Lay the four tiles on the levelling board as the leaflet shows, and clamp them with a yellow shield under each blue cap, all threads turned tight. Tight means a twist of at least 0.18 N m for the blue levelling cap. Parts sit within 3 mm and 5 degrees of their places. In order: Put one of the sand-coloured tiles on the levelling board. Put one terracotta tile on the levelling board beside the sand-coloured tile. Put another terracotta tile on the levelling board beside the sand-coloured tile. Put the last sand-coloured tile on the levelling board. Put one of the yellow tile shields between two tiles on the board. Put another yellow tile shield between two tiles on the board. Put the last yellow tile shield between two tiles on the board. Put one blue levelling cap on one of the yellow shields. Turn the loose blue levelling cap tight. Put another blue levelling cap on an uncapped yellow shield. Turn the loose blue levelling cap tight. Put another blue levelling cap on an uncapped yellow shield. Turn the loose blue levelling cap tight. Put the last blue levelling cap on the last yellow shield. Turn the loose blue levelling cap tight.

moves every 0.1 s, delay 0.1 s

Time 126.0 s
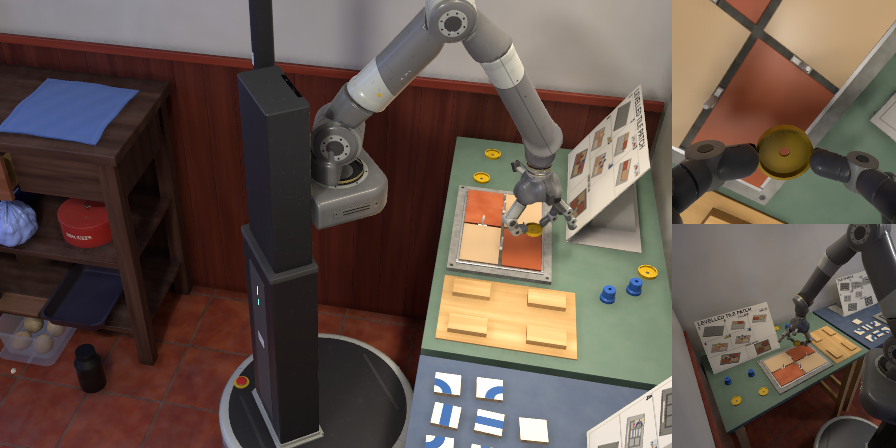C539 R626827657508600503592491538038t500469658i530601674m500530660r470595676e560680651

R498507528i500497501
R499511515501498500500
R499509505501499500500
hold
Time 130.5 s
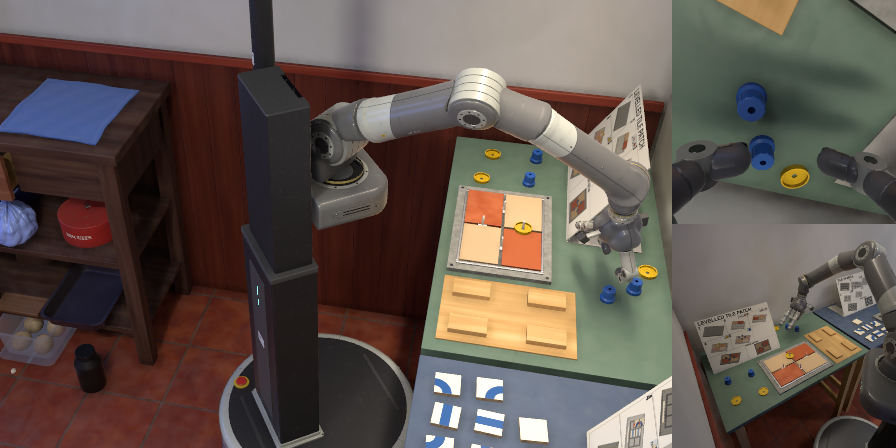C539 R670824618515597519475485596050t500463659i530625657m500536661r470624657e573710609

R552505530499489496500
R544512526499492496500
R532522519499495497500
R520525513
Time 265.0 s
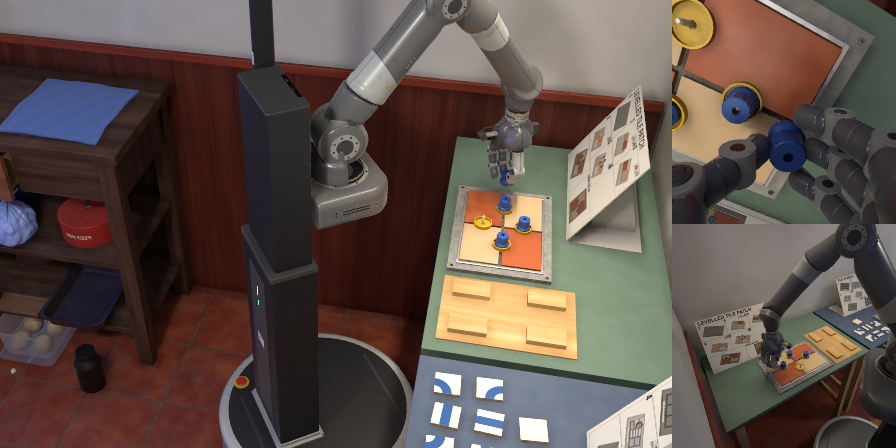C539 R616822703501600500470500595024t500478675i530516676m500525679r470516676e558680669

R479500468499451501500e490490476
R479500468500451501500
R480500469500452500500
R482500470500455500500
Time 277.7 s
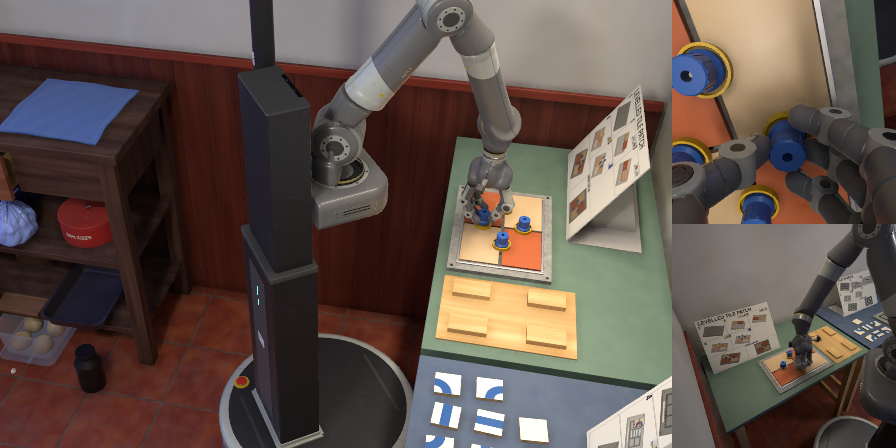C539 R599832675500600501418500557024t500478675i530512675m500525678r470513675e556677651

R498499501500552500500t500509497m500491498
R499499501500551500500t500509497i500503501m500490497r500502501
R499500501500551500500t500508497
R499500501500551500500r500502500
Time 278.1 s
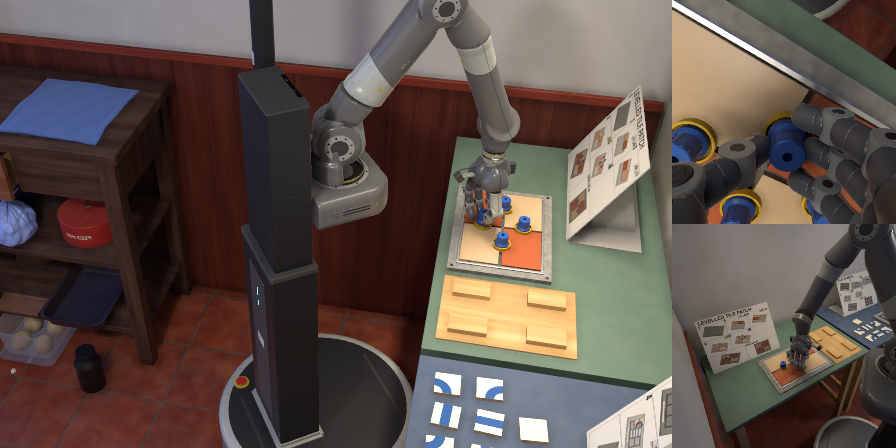C539 R599832675500600501483499599025t500478676i530515676m500526678r470515676e554676659

R500499501500551500500
R500500501500551500500r500501500
R500500501500551499500t500509497
R501499501500551499500t500510497m500489497r500499500
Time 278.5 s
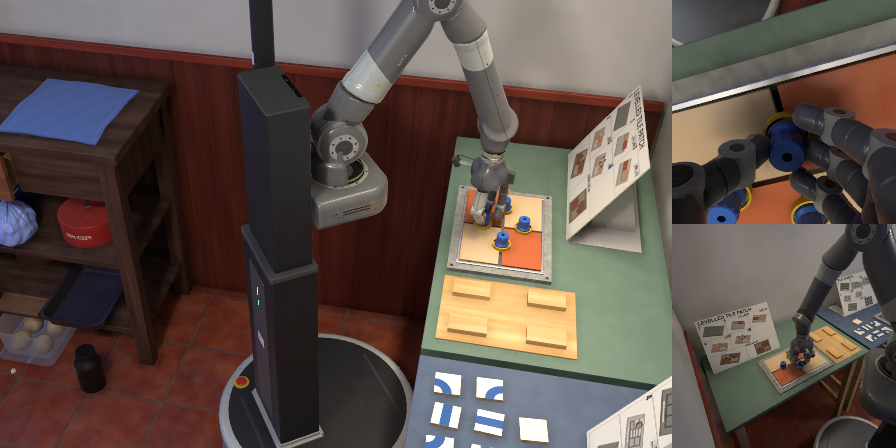C539 R598833675500600501558499581025t500478676i530516676m500525678r470517676e553676666

R501500501500551500500i500499500
R501500501500551500500
R501500501500550500500
R501500500500550500500e496503521
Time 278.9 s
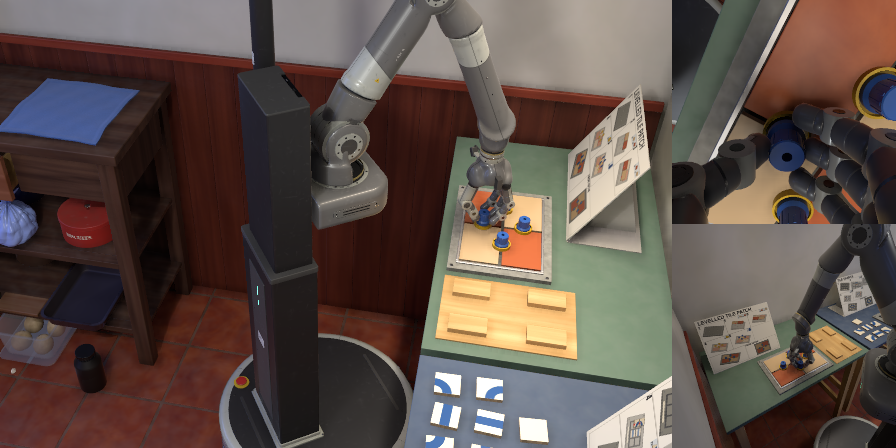C539 R598833676501600500599499516025t500478676i530515676m500525678r470516676e551676673

R502500500500551500500
R502500500500551500500t500508497i500501500m500490497
R502500499500550499500r500501500
R502500499500550499500
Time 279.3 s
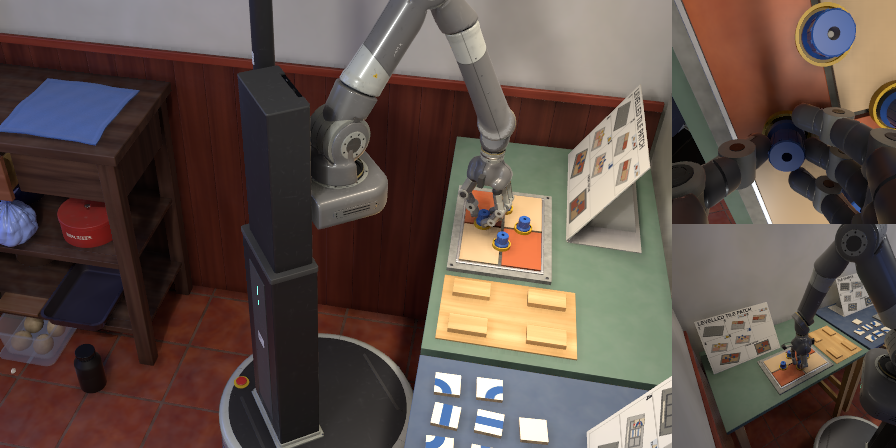C539 R598833676500600500581500442025t500477676i530515676m500525678r470516676e549678682

R501500499500551500500
R501500499500551500500
R501500499500550500500t500510497m500490497r500499500
R501500499500550500500
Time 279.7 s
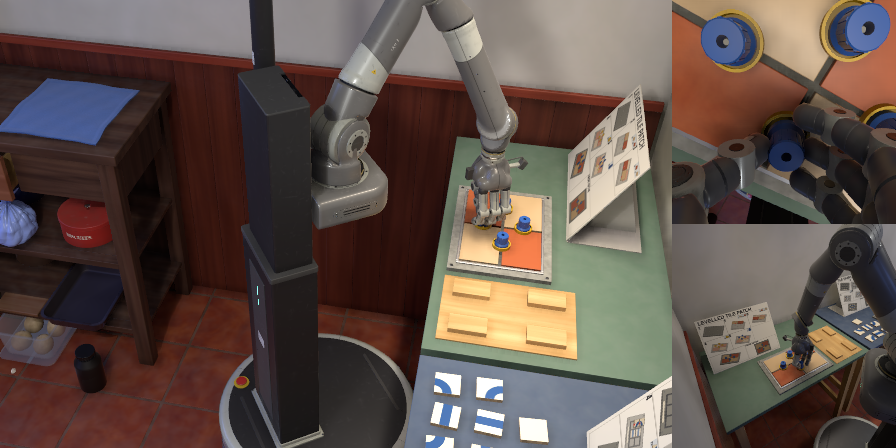C539 R599833676500600500516500401025t500477676i530516677m500525678r470517676e547681691

R501500498500550500500t500511496i500499499m500489497
R500500498500550500500
R500500498500551500500t500510497e493515529
R500500498500551500500i500500501
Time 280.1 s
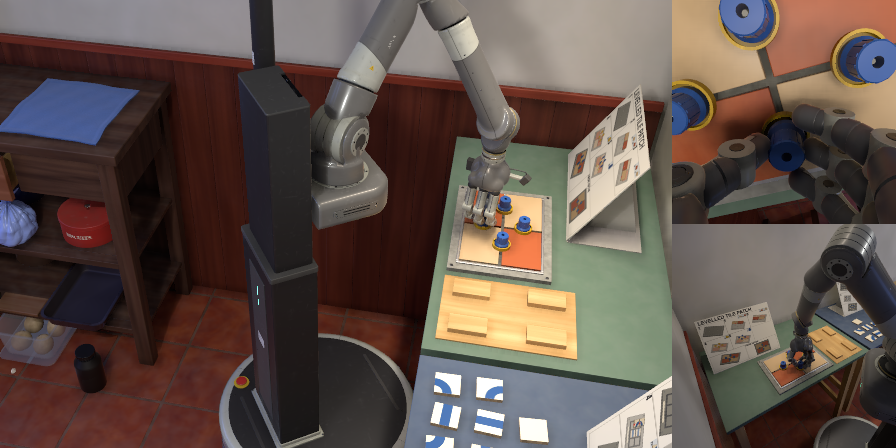C539 R599833676500600500442500419024t500477676i530515676m500525678r470516676e545685702

R500500499500550500500
R499500498500550500500
R499500498500551500500t500508497i500501500m500490497r500501501
R499500499500547500500
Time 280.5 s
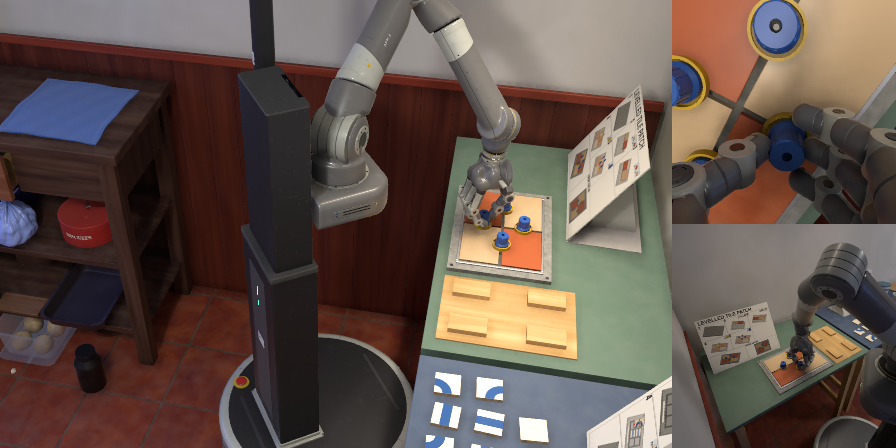C539 R599833676500600500401500484025t500477676i530515677m500525678r470516676e542693714

R499500499500529500500t500507498m500492498r500501501
Rt500506498i500501500m500491497r500501500
hold
Ri500501500
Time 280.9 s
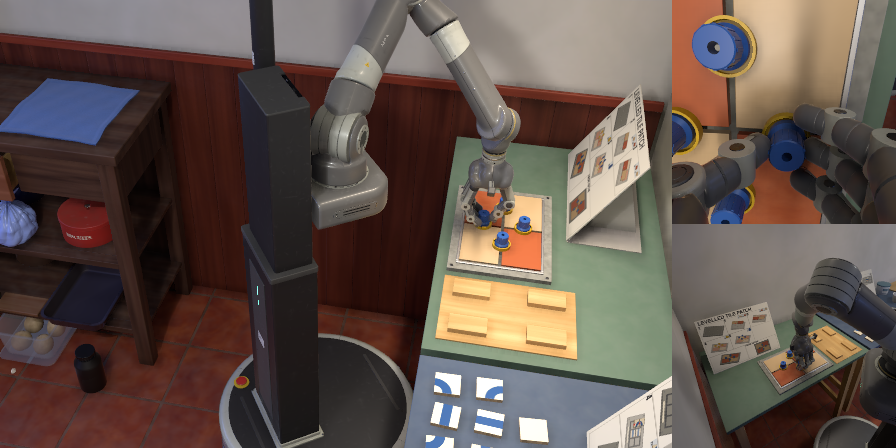C539 R599833675500600500402500519025t500477676i530516677m500525678r470517677e540698721

Rt500504498m500493498
Rt500502499m500498499
Rt500499500m500501500
Rt500498500i500502500m500503500r500502500
Rt500497500i500503500m500504500r500504500
Rt500496500i500505500m500504500r500505500
Rt500494500i500508501m500504500r500508501
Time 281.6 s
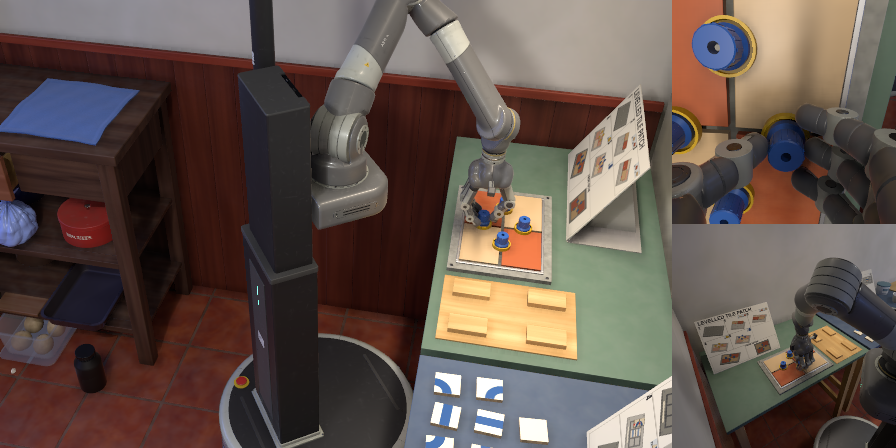C539 R599833675500600500402500519030t500474676i530518677m500528678r470519677e540698721

Ri500508501m500500499r500507501
Rt500497500i500506501m500499500
Ri500504501m500498500r500503501
R500500500500497500500
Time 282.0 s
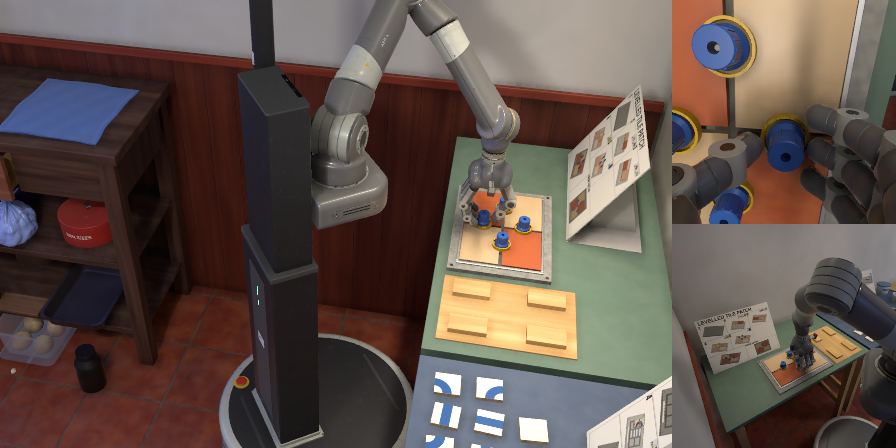C539 R599833675500600500402500519037t500469676i530526677m500530678r470527678e540698721

R500500501500479500500
R500500501500459500500
R500499500500451500500
R499499501500450500500
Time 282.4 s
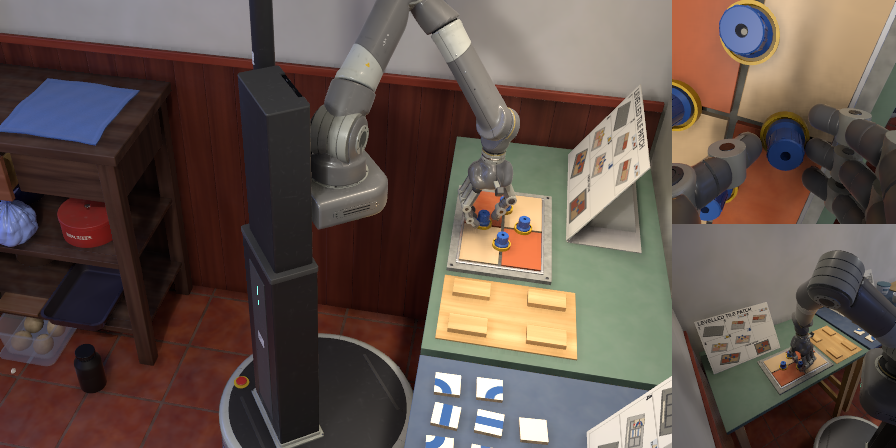C539 R599833676500600500401500486036t500469676i530528678m500529678r470528678e541695716

R499500501499449500500
R499500500499449500500
R499499499500450500500
R498499499500450500500
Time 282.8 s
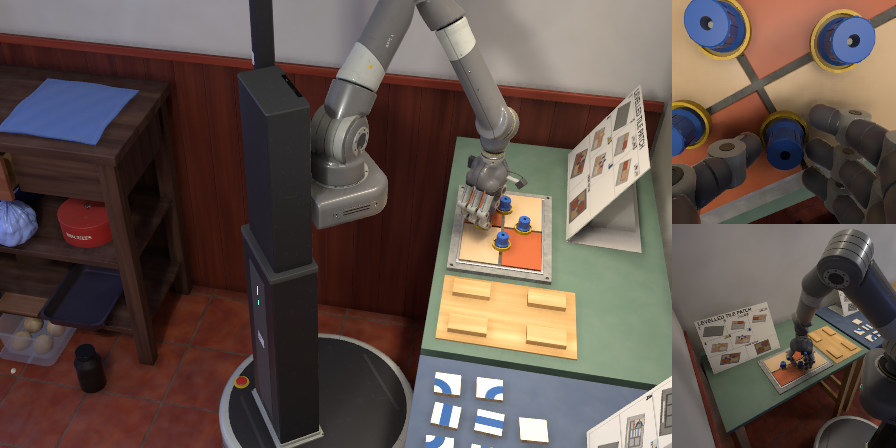C539 R599833676500600499440500420036t500469676i530528678m500529678r470528678e544687705

R498500499500450500500
R499500499500450500500
R500500498500450500500
R499500498500450500500
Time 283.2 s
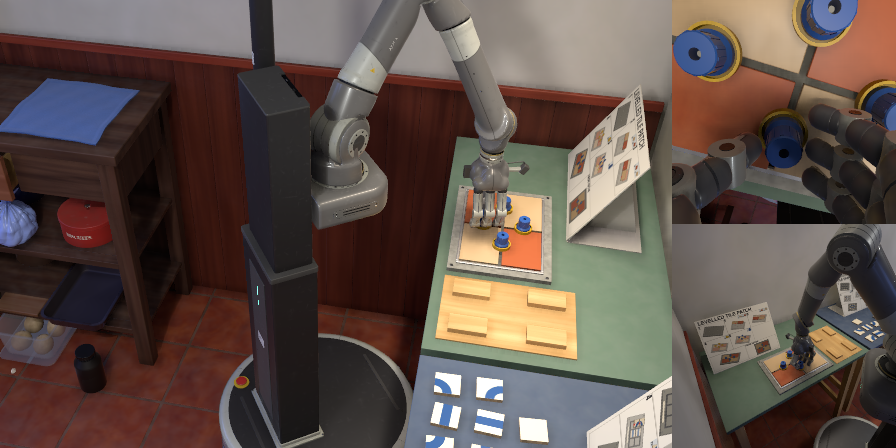C539 R598833676501600500514499401036t500469676i530528678m500529678r470528678e546681694

R500499498500450500500
R500499498500450500500
R501500498499450500500
R502500498499450500500
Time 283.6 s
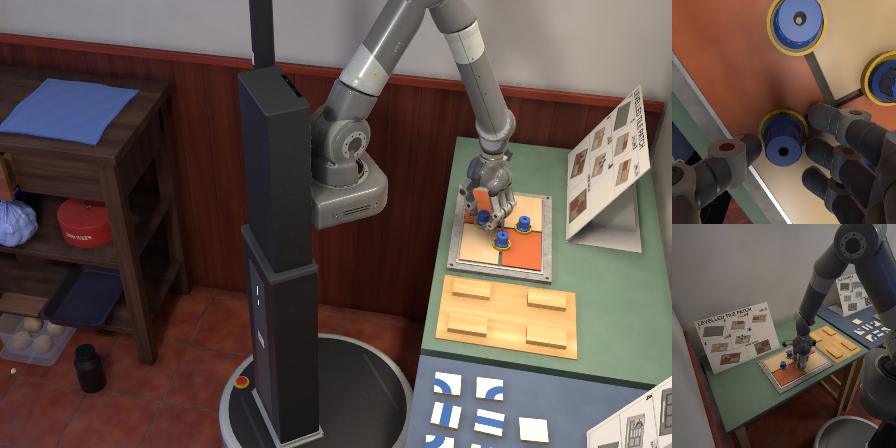C539 R598833675501600500580499440036t500469676i530528678m500529678r470528678e549678683

R503500499500450501500
R502500499500450501500
R503500499500450500500
R503500500500450500500
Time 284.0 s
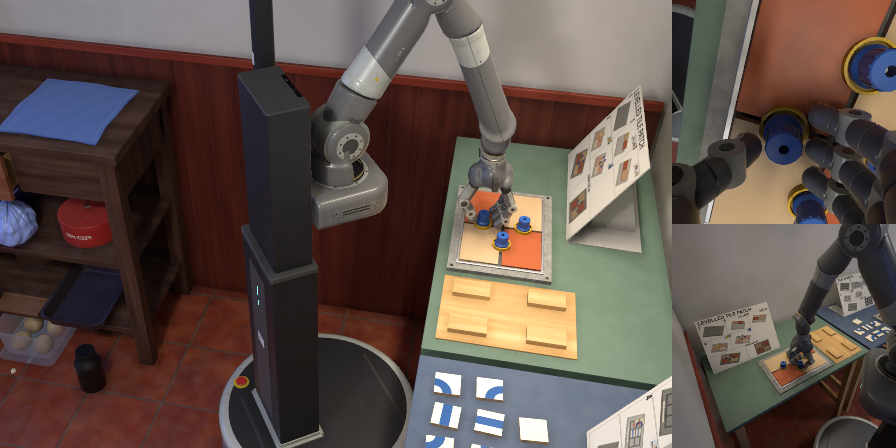C539 R599833674501600500599499514036t500469676i530528678m500529678r470528678e551677675

R503500501500450500500
R503500502500450500500
R502499502500450500500
R502500502500450500500
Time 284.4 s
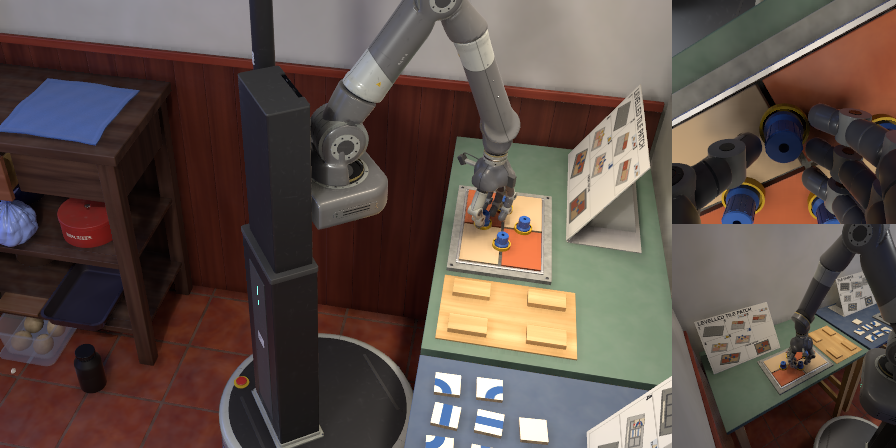C539 R600833675501600500560499580036t500469676i530528678m500529678r470528678e553677667

R502500503500450500500
R501500504500450500500
R499500504500450500500
R498500504500450500500
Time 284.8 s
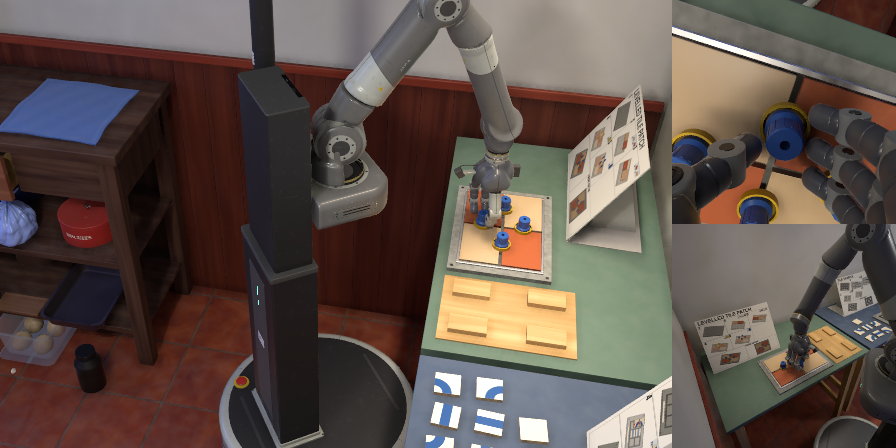C539 R601833676501600501486499599036t500469676i530528678m500529678r470528678e555677660

R498500504500450500500
R498500503500450500500e503501490
R497500503500450500500
R496500503500450500500
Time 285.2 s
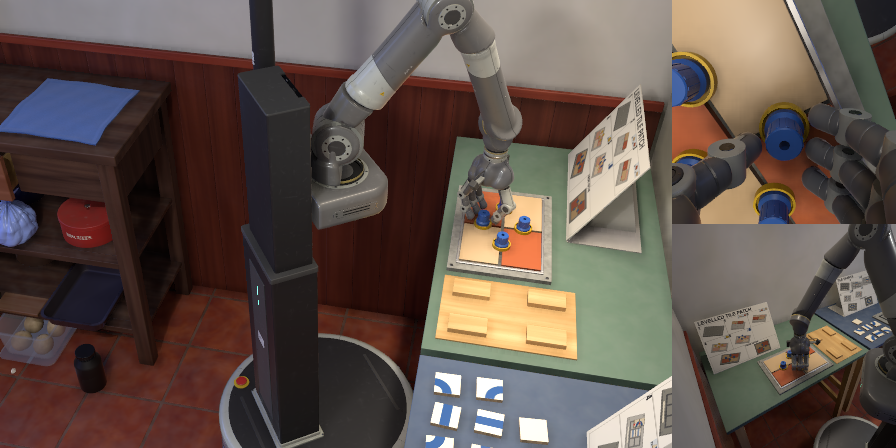C539 R600833678500600501420500560036t500469676i530528678m500529678r470528678e557678654

R495500500499450500500
R495500499500453500500
R497500500500472500500
R499500500500491500500
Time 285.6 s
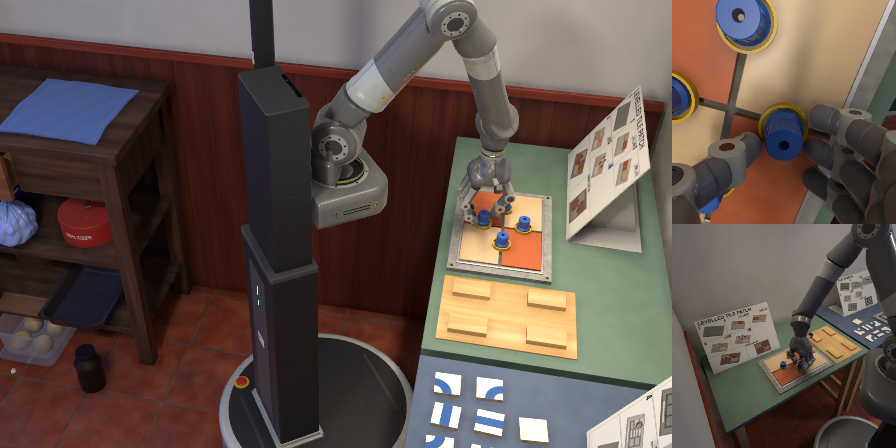C539 R598833678500600500401500488036t500469676i530528678m500529678r470528678e558679648

hold
hold
Rt500505500i500496500m500496500r500495500
Rt500506500i500495500m500495500
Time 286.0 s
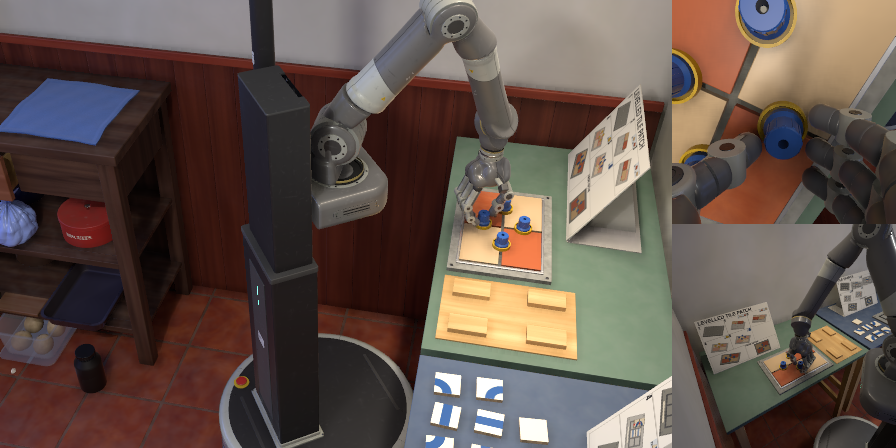C539 R598833678500600500402500480036t500469676i530528678m500529678r470528678e558679647

Rt500506500i500495500m500495500r500494500
Rt500506500i500495500m500495500r500494500
Rt500506500i500495500m500495500r500495500
Rt500501500i500495500m500495500r500494500
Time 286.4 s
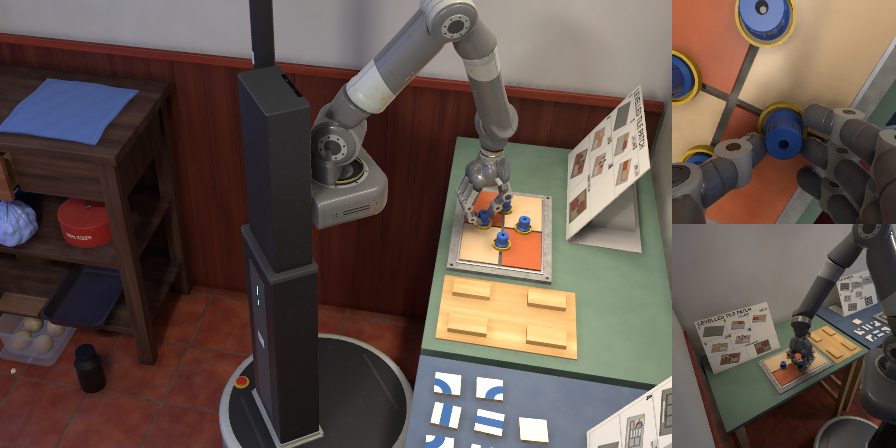C539 R598833678500600500402500480025t500475676i530523678m500523678r470522678e558679647

Rt500500499i500495500m500499500r500494500
Ri500495500r500494500
Ri500495500r500494500
Ri500495500r500494500
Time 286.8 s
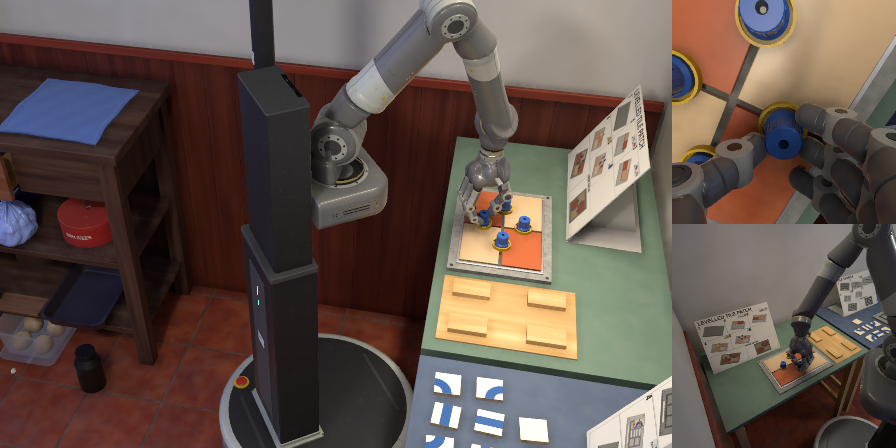C539 R598833678500600500402500480023t500475676i530517678m500521678r470515678e558679647

Ri500495500r500494500
Ri500495500r500495500
Ri500499499m500499499r500499499
Rt500511496i500495497m500494498r500496497
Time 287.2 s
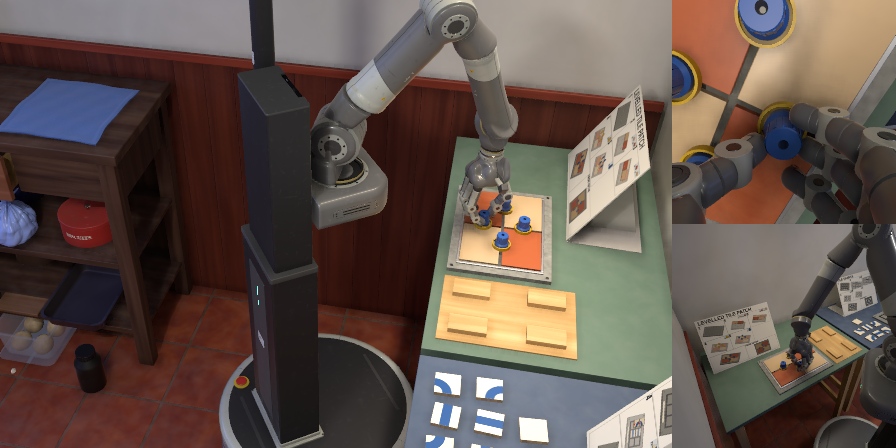C539 R598833678500600500402500480024t500475676i530513679m500521678r470508679e558679647

Rt500519493i500492496m500490497r500492496
Rt500517494m500491497r500494497
R500499500500504500500t500517493i500491497m500490497r500495498
R502500500500522500500t500518493i500490496m500488496r500497499
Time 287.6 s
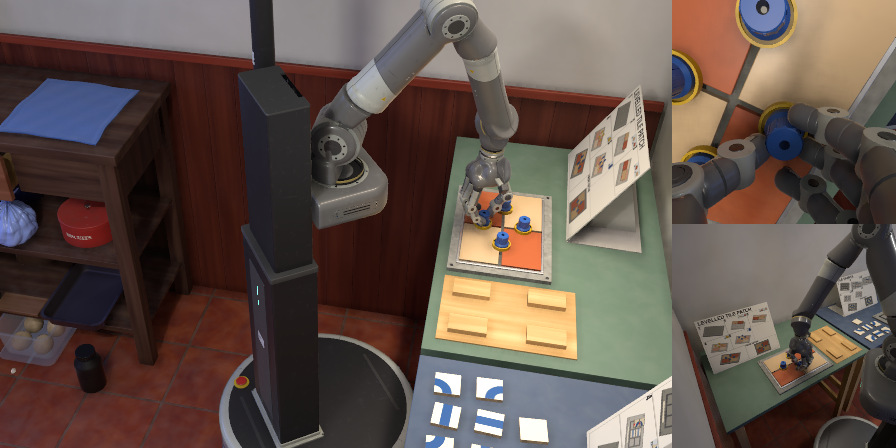C539 R598833678500600500402500480020t500478675i530512678m500521678r470502675e558679647

R504500500500542499500t500520491i500489495m500487495r500496498
R505499499500551499500t500522490i500488495m500485495r500496498
R505500498500552500500t500522490i500487495
R504500497500552500500
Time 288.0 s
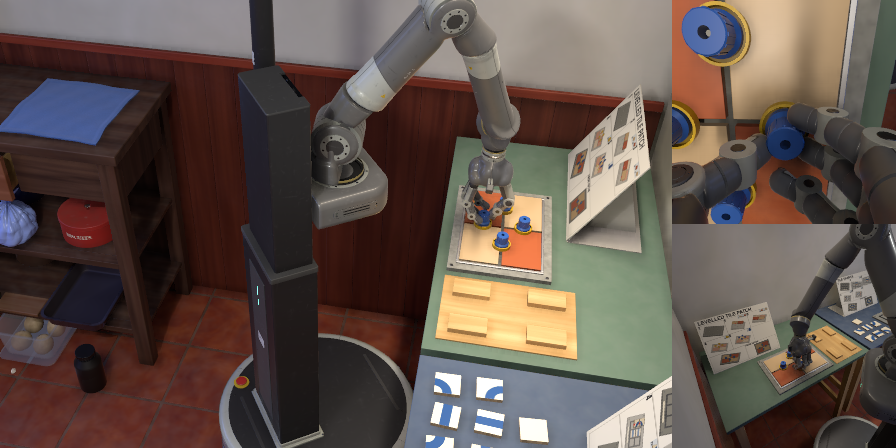C539 R600833678500600500406500533018t500479675i530511677m500521678r470498673e558678652

R504499496500552499500
R503499495499551499500
R502500495499551500500
R501500495500551499500
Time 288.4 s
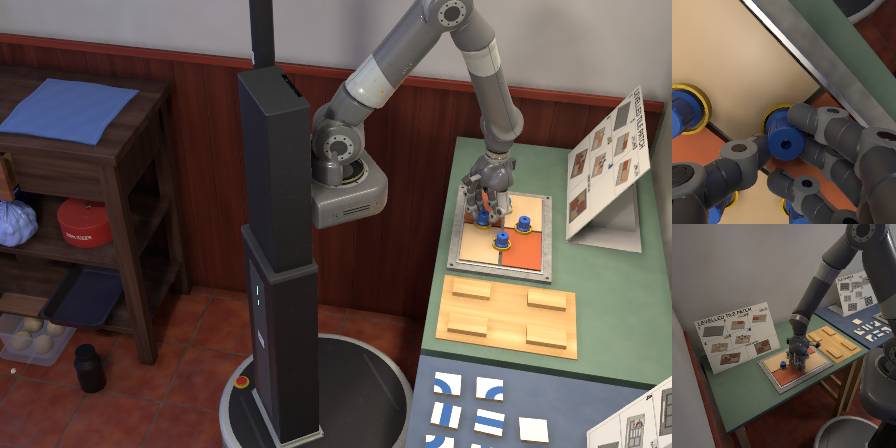C539 R601833677500600500459500591018t500480675i530512678m500521678r470497673e557678658

R500499495500552499500i500486494m500484494
R499499495499552500500
R498500496499551500500
R497499496499551499500
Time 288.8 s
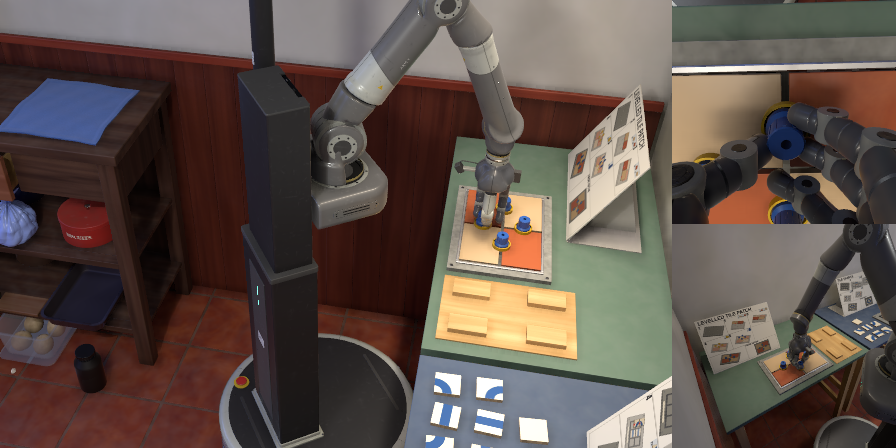C539 R601834674500600500537500593018t500480675i530512678m500521678r470497672e555678664

R497499497499551499500e493500520
R496499498499552500500
R496499498500552500500
R496499499500551500500
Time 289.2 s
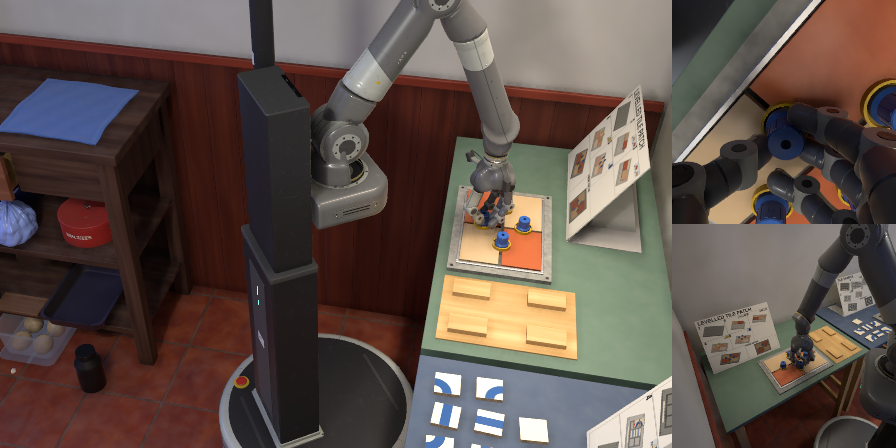C539 R600834673500600500592500538018t500480675i530511678m500521678r470497672e553677672

R496499500499551500500
R496499501499552500500
R496499502500552500500
R497499503500551501500
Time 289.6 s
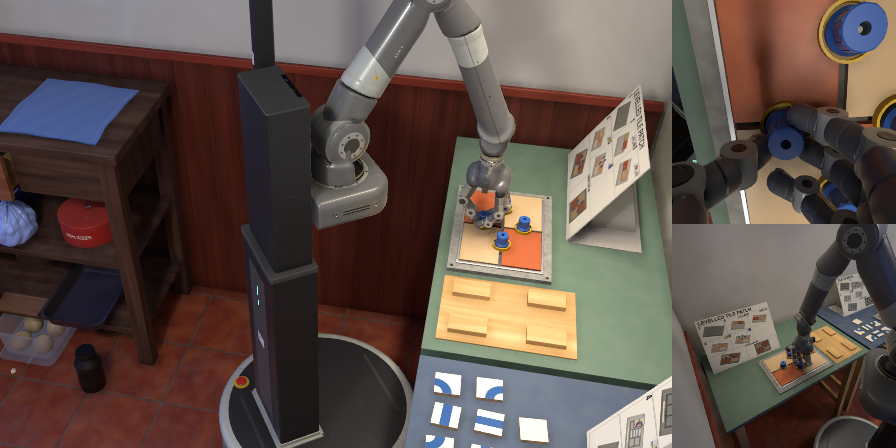C539 R597834673500600499592500460018t500480675i530511678m500521678r470497672e550678680

R498499504500551501500e494506526
R499499504500552500500e493507527
R499499504500552500500
R501499504500551500500
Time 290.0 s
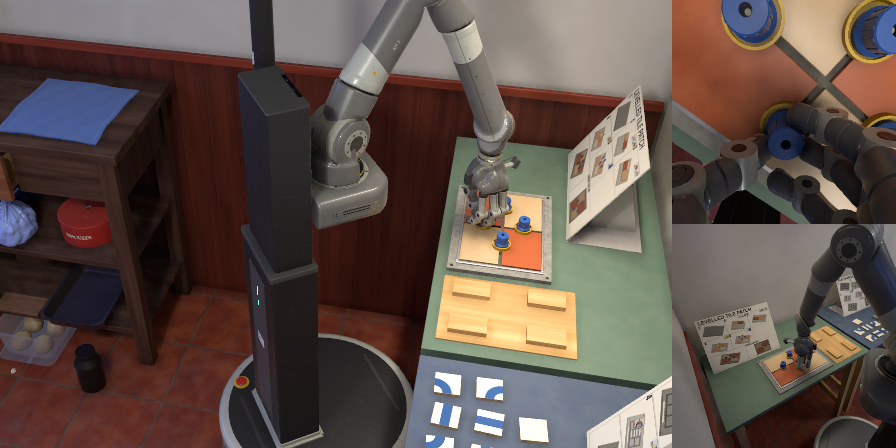C539 R596834675500600500535500406018t500480675i530511678m500521678r470497672e547680690

R501499504500551500500
R502499504500552500500
R503499504500552500500
R504499503500551500500
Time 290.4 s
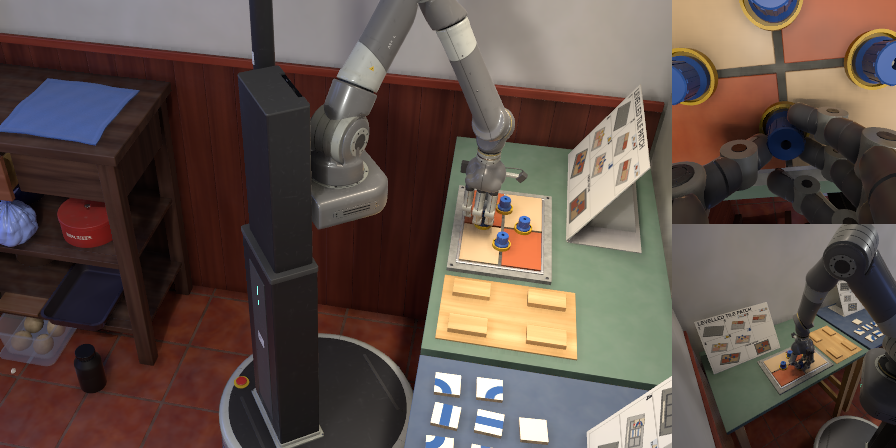C539 R596834677500600500457500410018t500480675i530511678m500521678r470497672e544685702

R504499502500551500500
R505499501500552500500
R505499500500552499500
R504499500500552499500t500520491m500482493
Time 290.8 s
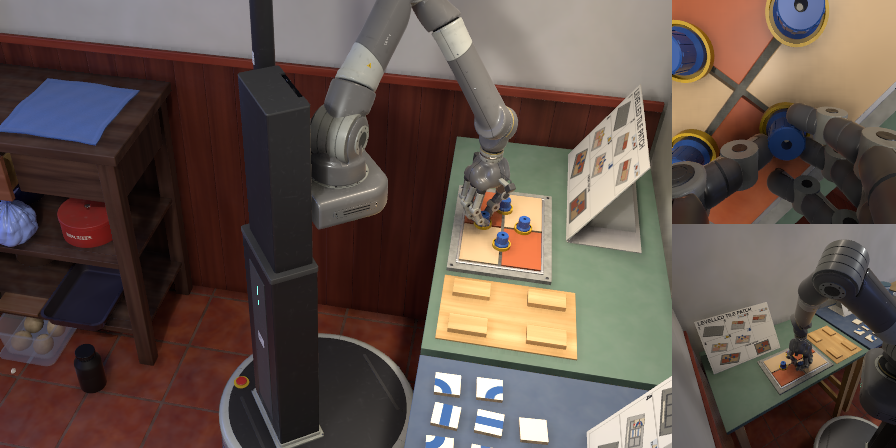C539 R598834678500600500405500468018t500480674i530510677m500522678r470497672e541693714

R503499500501548500500i500490495m500480493
R502499501501530500500i500494497m500478492
R500499502500511500500
Rt500518492i500498498m500476491
